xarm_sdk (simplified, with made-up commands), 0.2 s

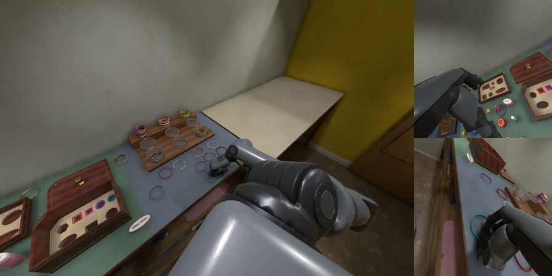R 291 -419 -8, 1 1 -100, 79 62 1, 0, tips 17 38 107, 24 52 108, 6 44 69, -13 40 61. L 537 274 383, 0 0 -100, -100 0 0, 96, tips 17 13 122, 29 -106 123, 6 -107 125, -18 -107 121. Base. Head -54 43. Camera 99 -67 630, 43 -59 -68, -81 -59 0
right.set_servo_cartesian([291.2, -419.3, -7.6, 179.4, 0.0, 128.0])
right.set_gripper_position(0)
right.move_thumb(17.3, 37.6, 106.8)
right.move_index(24.4, 51.8, 108.3)
right.move_middle(5.6, 44.0, 69.0)
right.move_ring(-13.2, 40.3, 60.9)
left.set_servo_cartesian([536.6, 273.7, 382.9, 180.0, 0.0, -90.0])
left.set_gripper_position(850)
left.move_thumb(16.9, 12.6, 122.0)
left.move_index(29.1, -106.0, 123.5)
left.move_middle(5.6, -106.9, 124.6)
left.move_ring(-18.0, -107.0, 121.0)
base.move(0.0, 0.0, 0.0)
head.move(-54.0, 43.1)

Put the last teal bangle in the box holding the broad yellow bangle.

right.set_servo_cartesian([290.5, -419.7, -8.2, 179.5, -0.1, 128.0])
right.move_thumb(18.2, 41.7, 105.3)
right.move_index(24.4, 47.5, 105.7)
right.move_middle(5.6, 44.0, 66.4)
right.move_ring(-13.2, 40.4, 58.9)
left.set_servo_cartesian([536.9, 273.5, 382.9, 180.0, 0.0, -90.0])
base.move(0.1, 0.0, 0.0)
